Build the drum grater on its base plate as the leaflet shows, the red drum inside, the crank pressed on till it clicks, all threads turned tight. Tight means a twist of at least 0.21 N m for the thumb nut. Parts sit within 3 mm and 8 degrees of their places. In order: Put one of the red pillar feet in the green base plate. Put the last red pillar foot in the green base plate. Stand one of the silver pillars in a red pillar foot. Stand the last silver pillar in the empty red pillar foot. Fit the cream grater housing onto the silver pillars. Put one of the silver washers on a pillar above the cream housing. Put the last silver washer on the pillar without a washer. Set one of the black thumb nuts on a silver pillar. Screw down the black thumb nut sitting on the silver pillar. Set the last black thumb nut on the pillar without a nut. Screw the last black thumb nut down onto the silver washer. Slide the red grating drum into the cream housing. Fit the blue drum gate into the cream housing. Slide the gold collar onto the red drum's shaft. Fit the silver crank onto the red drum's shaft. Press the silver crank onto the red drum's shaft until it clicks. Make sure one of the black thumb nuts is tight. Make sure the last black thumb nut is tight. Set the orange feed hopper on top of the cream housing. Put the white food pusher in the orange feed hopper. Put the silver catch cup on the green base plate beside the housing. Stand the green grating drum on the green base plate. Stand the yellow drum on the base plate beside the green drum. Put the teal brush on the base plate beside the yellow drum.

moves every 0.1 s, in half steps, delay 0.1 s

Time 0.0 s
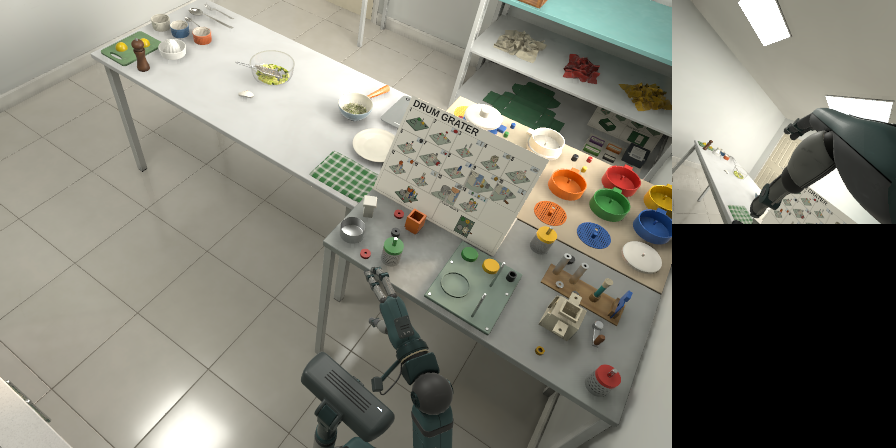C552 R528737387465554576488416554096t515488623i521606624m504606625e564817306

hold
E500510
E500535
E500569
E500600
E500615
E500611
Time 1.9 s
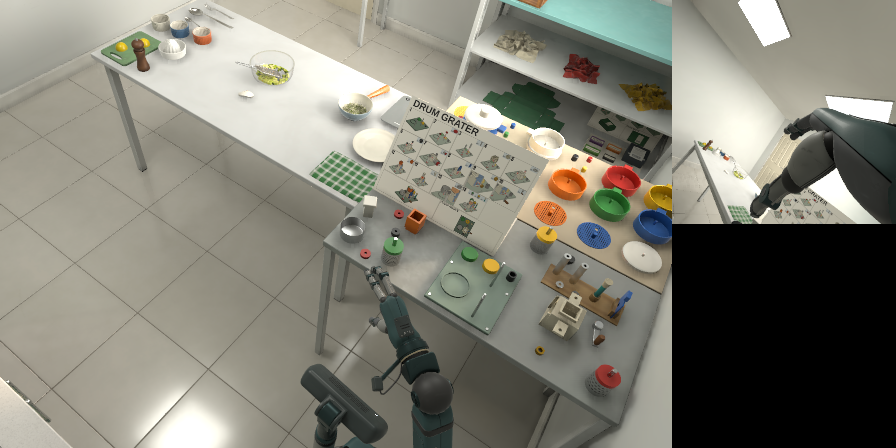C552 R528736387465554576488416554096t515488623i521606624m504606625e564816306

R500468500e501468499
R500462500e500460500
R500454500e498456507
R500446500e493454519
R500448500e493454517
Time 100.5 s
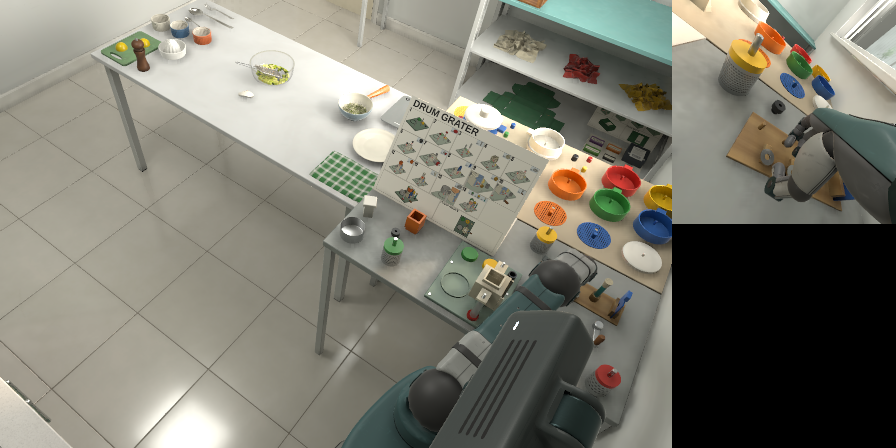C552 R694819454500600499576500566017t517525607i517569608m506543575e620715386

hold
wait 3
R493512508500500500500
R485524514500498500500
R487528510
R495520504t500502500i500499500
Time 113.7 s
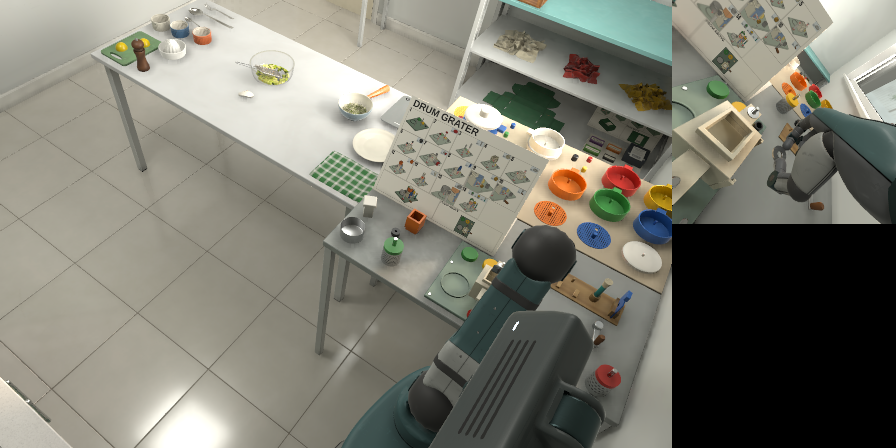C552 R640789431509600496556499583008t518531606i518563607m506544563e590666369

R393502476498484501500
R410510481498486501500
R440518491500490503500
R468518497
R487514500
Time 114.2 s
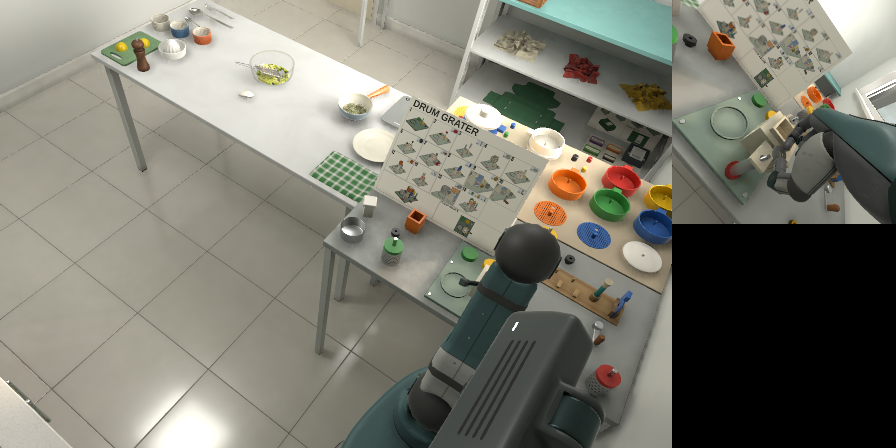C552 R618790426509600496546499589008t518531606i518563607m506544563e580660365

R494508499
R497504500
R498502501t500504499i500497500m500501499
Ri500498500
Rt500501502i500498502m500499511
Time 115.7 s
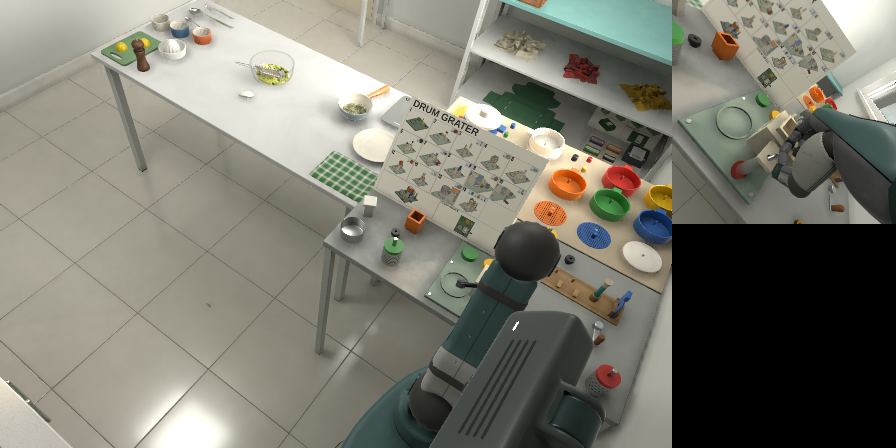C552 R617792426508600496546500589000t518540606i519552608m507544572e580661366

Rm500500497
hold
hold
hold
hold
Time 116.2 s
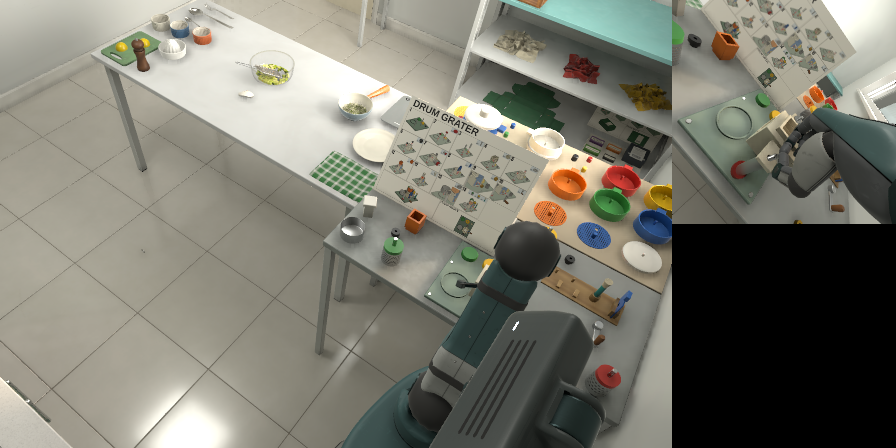C552 R617792426508600496546500589000t518540606i519552608m507544569e580661366

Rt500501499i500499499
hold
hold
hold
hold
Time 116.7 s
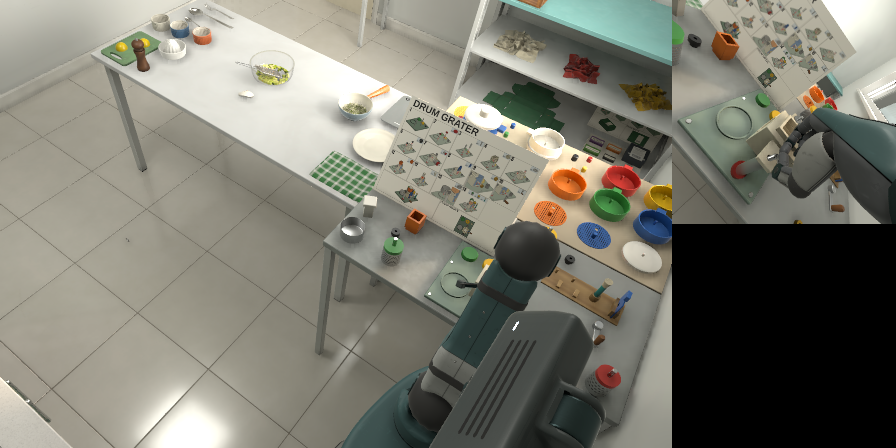C552 R617792426508600496546500589000t517540606i519552607m507544569e580661366

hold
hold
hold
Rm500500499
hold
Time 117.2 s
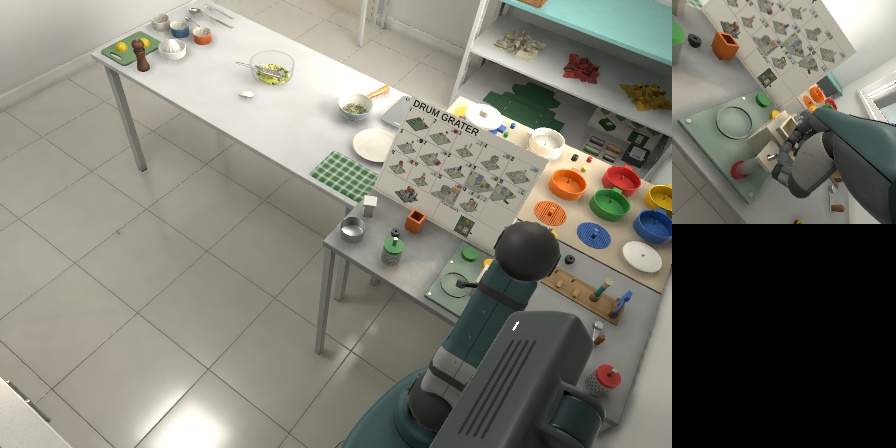C552 R617792426508600496546500589000t517540606i519552607m507544569e580661366

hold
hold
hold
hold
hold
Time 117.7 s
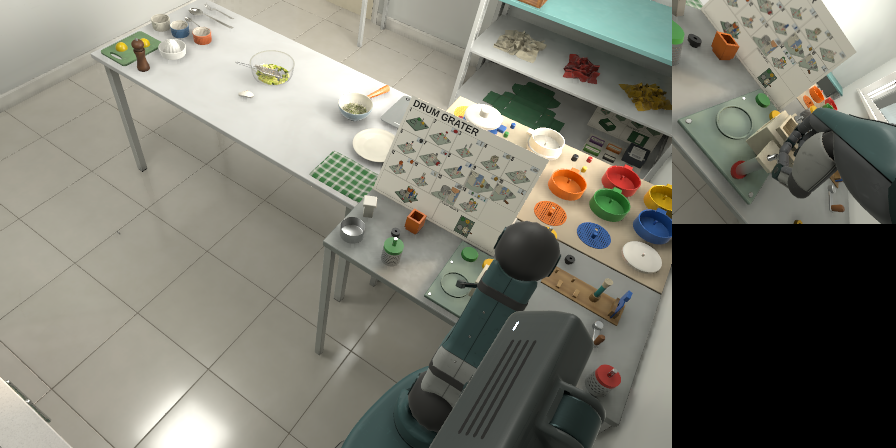C552 R617792426508600496546500589000t517540606i519552607m507544568e580661366

R519492493500506500500t500500499i500500499m500500501
R545486486501514502500t500495501i499507501m500500502
R574488475502524503500t499488501i498515500
R598494467502532503500t500486501i498517501m500500502
R615500462504534505500t500488501m500500502
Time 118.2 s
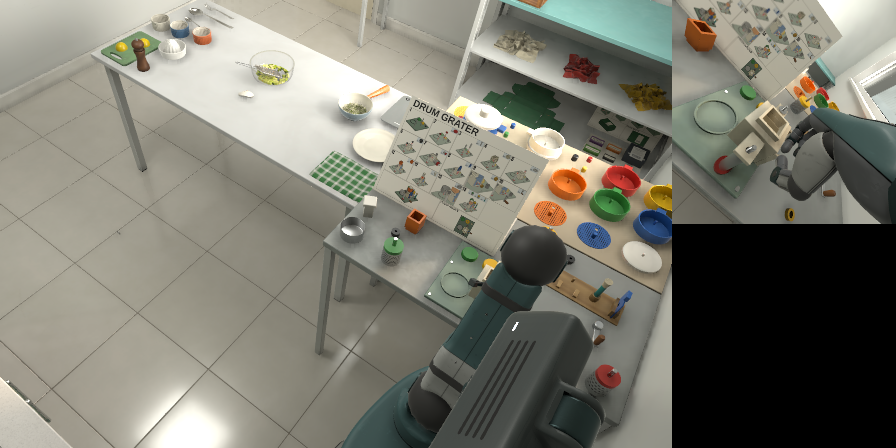C552 R628790422506600496556500583004t517533607i518561608m507544570e582661364

R622506459502534503500i499505500m499500504
R624506457502534503500t500498500
R621506457504532502500m500500503
R608506460504528502500
R593504463504524502500
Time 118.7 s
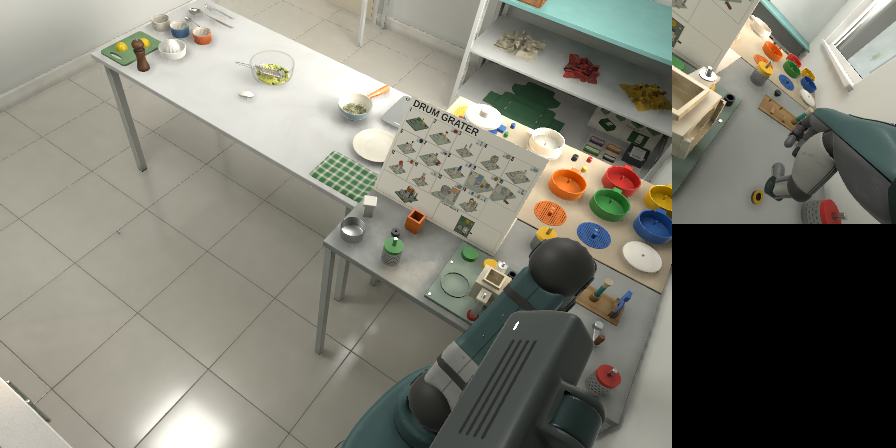C552 R657791413501600498578500563017t517525607i517570608m506543574e595666362

R568502473503516500500
R542500483502508499500
R520500490500504500500
R509500495
hold
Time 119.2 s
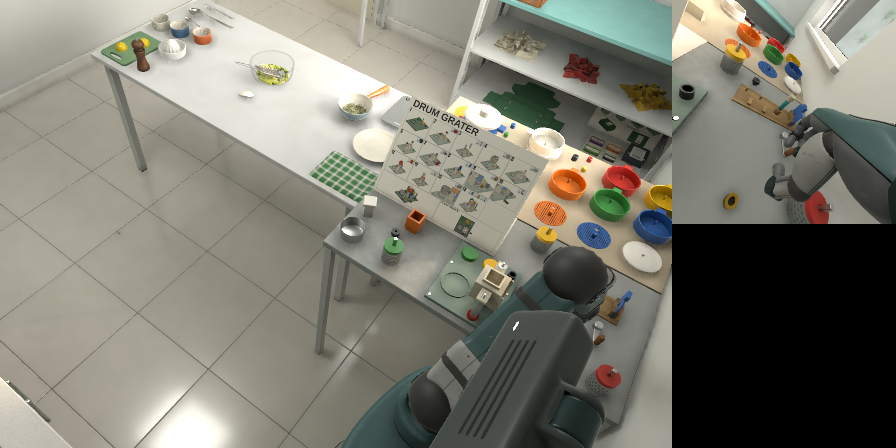C552 R670792408500600500584500554017t517525607i517570608m506543574e602669361

hold
R502500499
hold
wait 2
R491512495498492491500
R480528487498484481500
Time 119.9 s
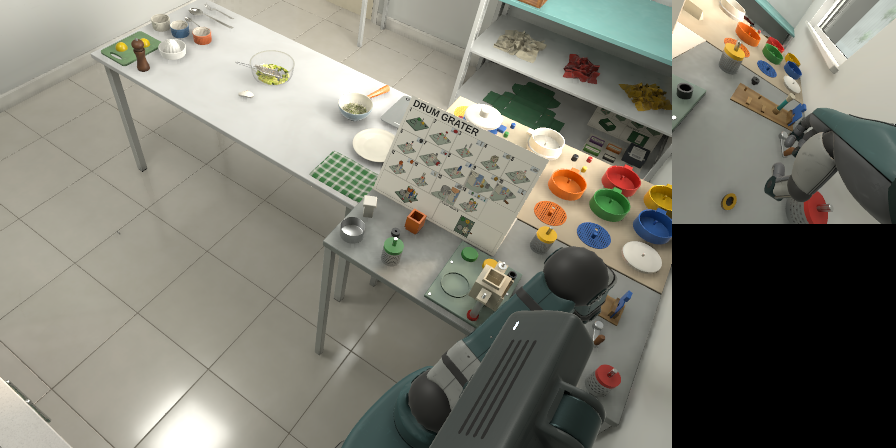C552 R670792408501600500584500554017t517525607i517570608m506543574e602669361

R469546483494474469500
R461560479492468461500
R458566475489466456500
R458566475487466454500
R462560477489470456500
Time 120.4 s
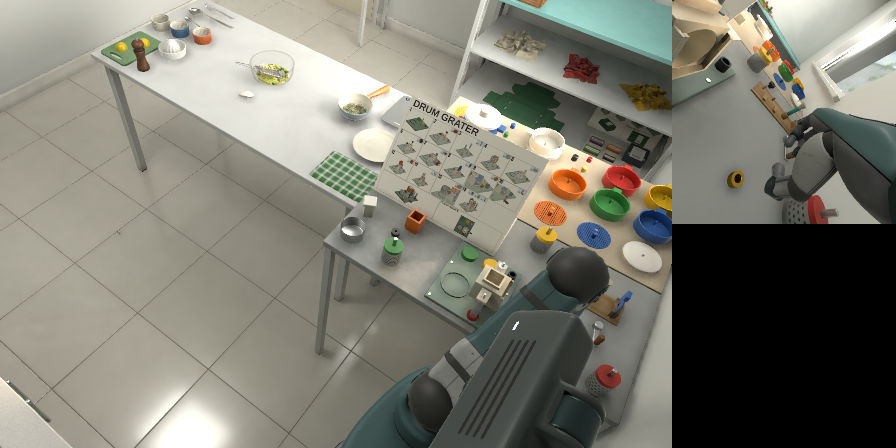C552 R663805403532595497564481574017t517525607i517570608m506543574e607675365

R467552480491476462500
R477538487494484472500
R487522493495490484500
R494510495498496491500
R496504498499498496500
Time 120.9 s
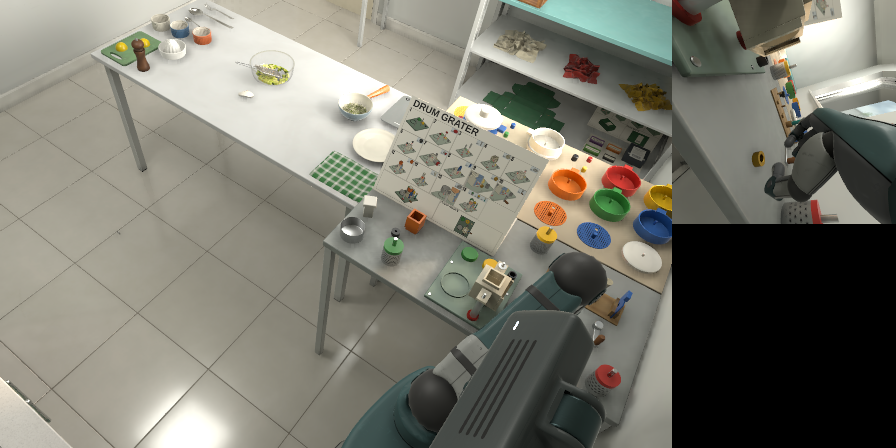C552 R657815399556583497545473585017t517525607i517570608m506543574e616689372

hold
hold
R500500500
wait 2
R498486524503500510500
R495470552507502522500
R492452582508504534500
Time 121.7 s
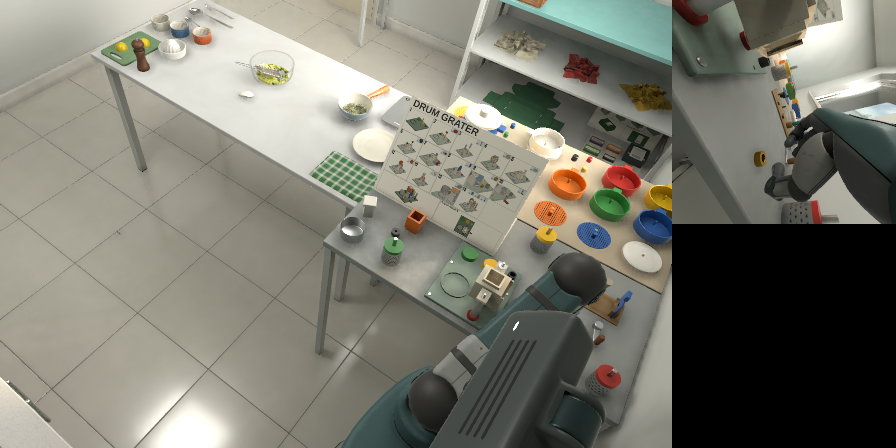C552 R657815400555584498545473585017t517525607i517570608m506543574e615689373

R490442601507506542500
R488434613505508546500
R486434617505512546500
R486438609503514543500
R487446598499514538500
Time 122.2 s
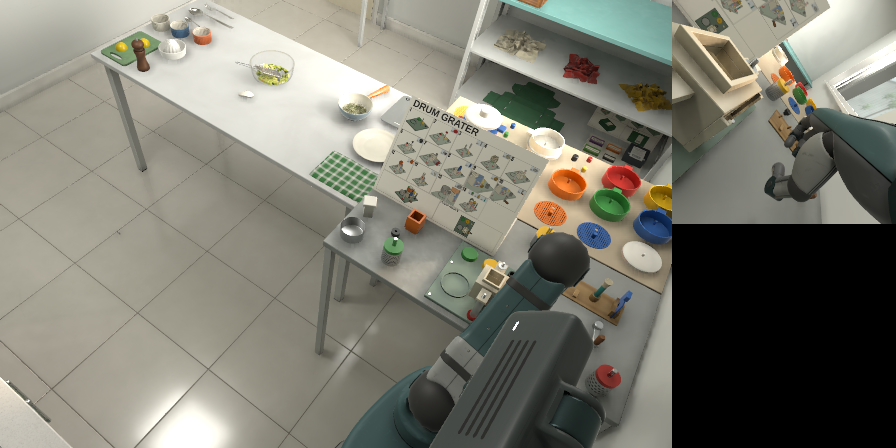C552 R653801426522598502558486580017t517525607i517569608m506543574e600674372

R489462571498510527500
R491478545499506516500
R493490523499504508500
R496496511
R498498504
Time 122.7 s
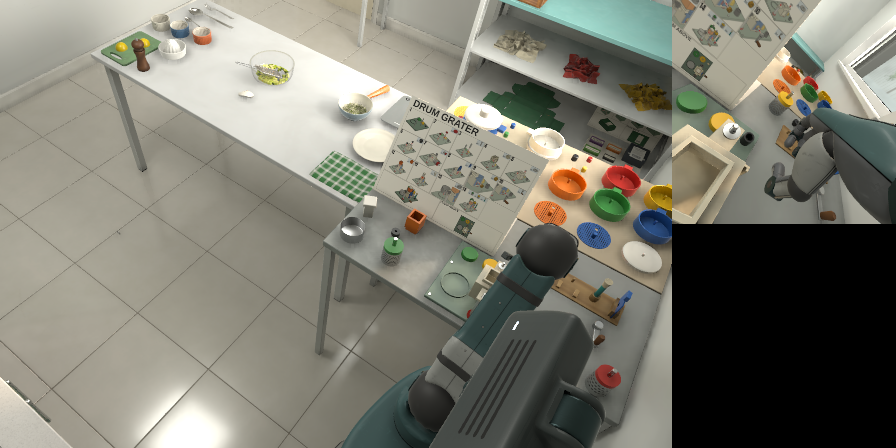C552 R650792442501600500566500575017t517525607i517570608m506543574e596673375

hold
hold
hold
hold
R489482499500500500500
R473466498501500502500
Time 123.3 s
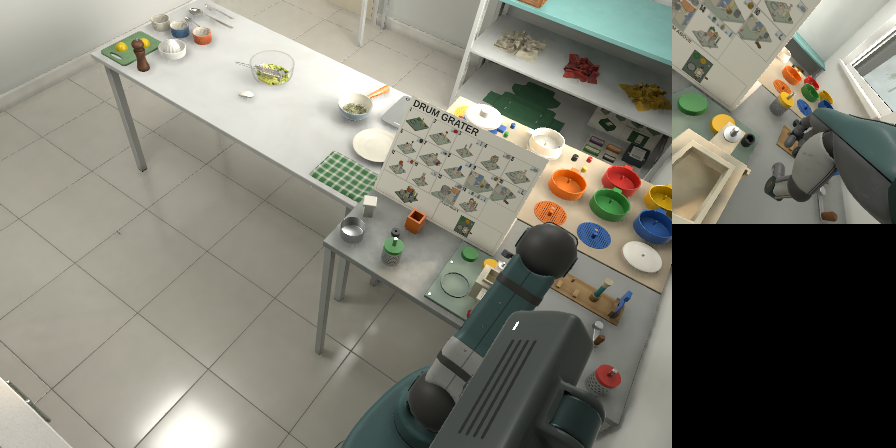C552 R650792442500600500566500575017t517525607i517570608m506543574e595673375

R441466492502498503500
R410478488504496505500
R389492487505496506500
R379506487506494508500
R376516487505492509500
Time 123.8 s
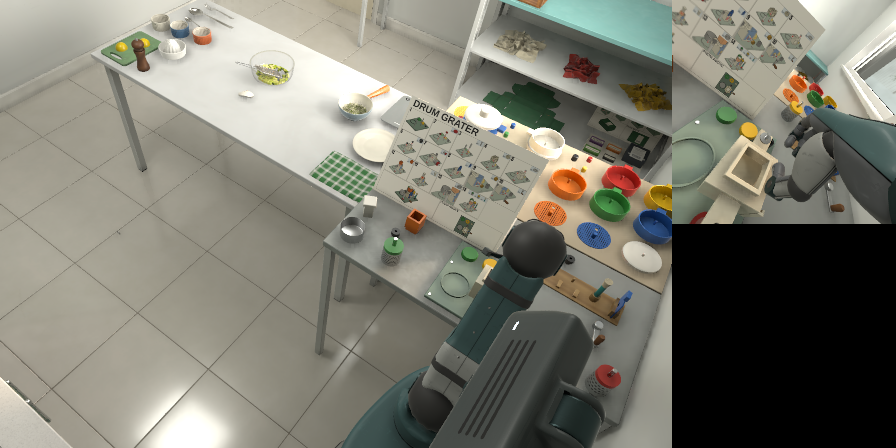C552 R630786440496600503564500577017t517525607i517570608m506543574e586665370

R376520487505490509500
R375522488505490509500
R375524488503488510500
R376526490503486510500
R376528490503486510500
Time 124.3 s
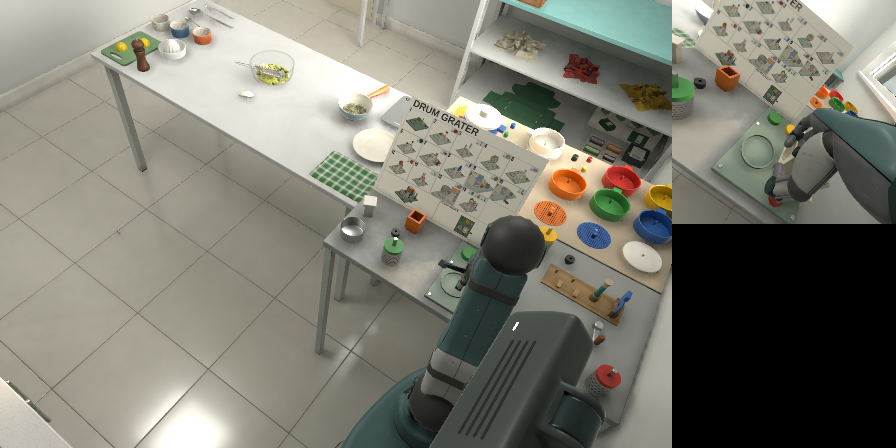C552 R599791436489599506557501582017t517525607i517570608m506543574e575661369

R375530488503484510500
R373530489503482510500
R373532489503482510500
R374532491501480512500
R376532490500480510500
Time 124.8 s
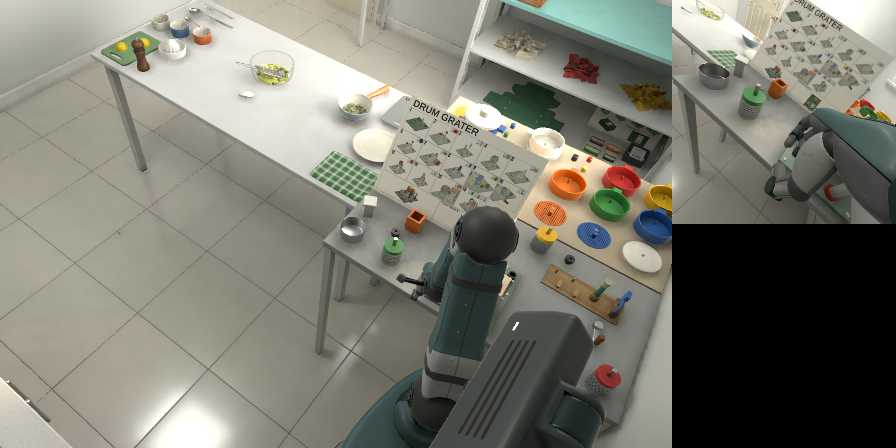C552 R567799432480598507544503590017t517525607i517570608m506543574e566663375

R373532489500478510500
R372532488500478510500
R372534488500478510500
R375532488499478511500
R375532488499478511500
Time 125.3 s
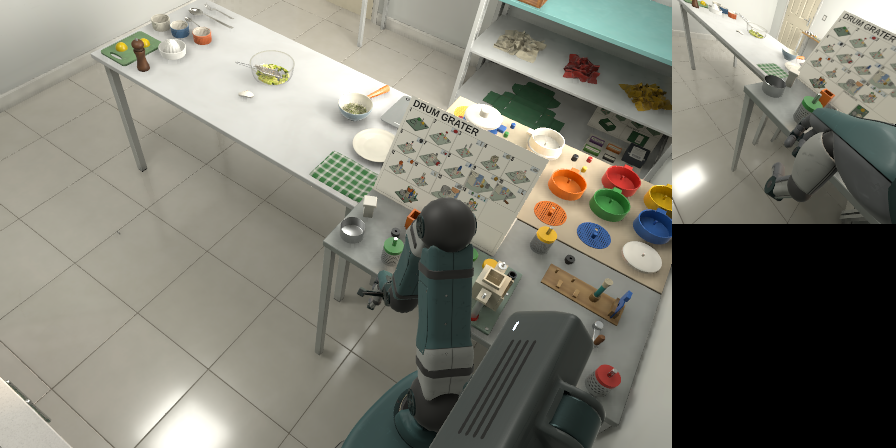C552 R536807429471596502525506597017t517525607i517570608m506543574e552668384

R373532489499480511500
R372532488497480510500
R372530488497480510500
R373530487497482510500
R373530487495484509500
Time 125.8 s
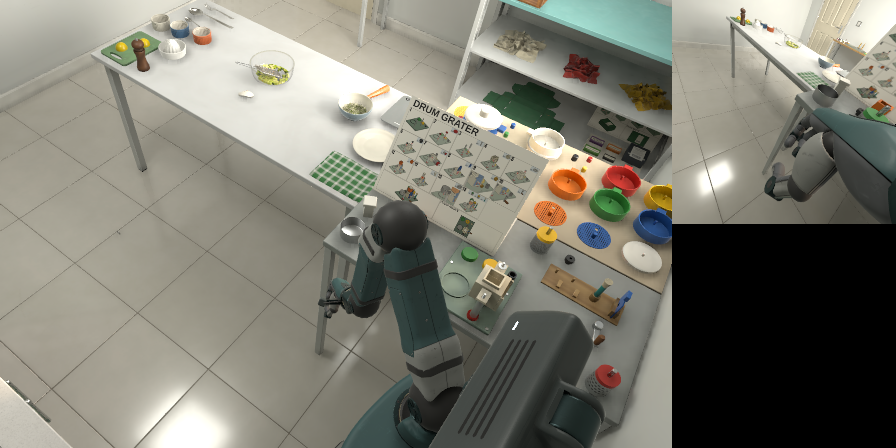C552 R505815426463593493506510599017t517525607i517570608m506543574e533677388

R375528488495484509500
R382524488496486508500
R397522488496490508500
R425514492496494505500
R454508495498496504500
